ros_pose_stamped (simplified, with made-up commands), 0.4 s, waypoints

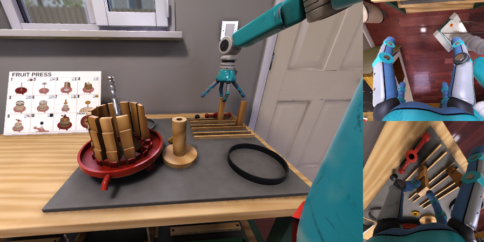R 437 -650 135, 1 1 -100, -74 68 0, 21, tips 0 -17 123, 96 0 109, 0 17 123, -96 0 108. L 411 289 403, 0 0 -100, 0 -100 0, 126, tips 0 73 123, 73 0 123, 0 -73 123, -73 0 123. Base. Head -46 24. Camera 141 -66 298, 63 -66 -41, -72 -70 0
right_pose: {position: {x: 0.4366, y: -0.6500, z: 0.1354}, orientation: {x: -0.403, y: 0.915, z: 0.004, w: 0.006}}
right_gripper: {position: 0.0212}
right_thumb: {thumb_x: 0.0000, thumb_y: -0.0172, thumb_z: 0.1229}
right_index: {index_x: 0.0957, index_y: 0.0000, index_z: 0.1089}
right_middle: {middle_x: 0.0000, middle_y: 0.0174, middle_z: 0.1231}
right_ring: {ring_x: -0.0961, ring_y: 0.0000, ring_z: 0.1085}
left_pose: {position: {x: 0.4109, y: 0.2892, z: 0.4034}, orientation: {x: 1.000, y: -0.001, z: 0.000, w: 0.000}}
left_gripper: {position: 0.1261}
left_thumb: {thumb_x: 0.0000, thumb_y: 0.0727, thumb_z: 0.1231}
left_index: {index_x: 0.0728, index_y: 0.0000, index_z: 0.1231}
left_middle: {middle_x: 0.0000, middle_y: -0.0728, middle_z: 0.1231}
left_ring: {ring_x: -0.0728, ring_y: 0.0000, ring_z: 0.1231}
base: {forward: 0.0000, left: 0.0000, turn_left: 0.000}
head: {pan: -0.802, tilt: 0.419}

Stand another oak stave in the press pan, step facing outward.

right_pose: {position: {x: 0.4381, y: -0.6521, z: 0.1349}, orientation: {x: -0.403, y: 0.915, z: 0.003, w: 0.002}}
right_gripper: {position: 0.0210}
right_thumb: {thumb_x: 0.0000, thumb_y: -0.0174, thumb_z: 0.1229}
right_index: {index_x: 0.0960, index_y: 0.0000, index_z: 0.1086}
right_middle: {middle_x: 0.0000, middle_y: 0.0170, middle_z: 0.1233}
right_ring: {ring_x: -0.0960, ring_y: 0.0000, ring_z: 0.1085}
left_pose: {position: {x: 0.4111, y: 0.2893, z: 0.4032}, orientation: {x: 1.000, y: -0.001, z: 0.000, w: 0.000}}
base: {forward: -0.0002, left: 0.0000, turn_left: 0.000}
